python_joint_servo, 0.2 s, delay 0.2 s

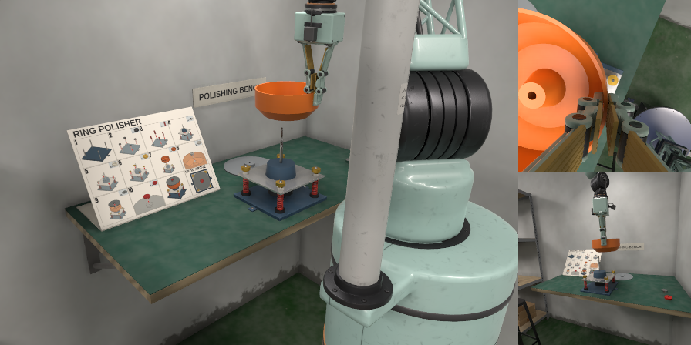R joints 34 24 120 0 34 43, 547 -350 340, 2 -1 -100, -97 -23 -2, 5. Torso joints 227. Base. Camera -265 608 625, 68 -62 -39, -67 -74 1
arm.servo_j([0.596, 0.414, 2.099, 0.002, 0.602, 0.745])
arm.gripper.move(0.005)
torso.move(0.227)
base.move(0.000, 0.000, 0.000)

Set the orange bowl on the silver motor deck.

arm.servo_j([0.567, 0.374, 2.207, 0.032, 0.541, 0.748])
arm.gripper.move(0.000)
